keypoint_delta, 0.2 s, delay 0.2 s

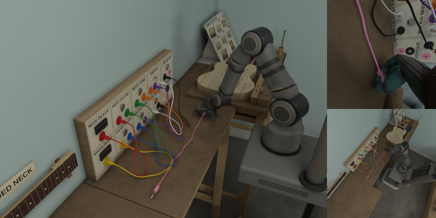R 189 795 1205, 24 82 52, -91 0 41, 6, tips 15 24 91, 16 49 92, 5 37 63. Base. Camera 797, -1 53 84, 100 2 0

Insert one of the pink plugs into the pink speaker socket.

R500500500495500503505500498t501514493i502487491m500500497
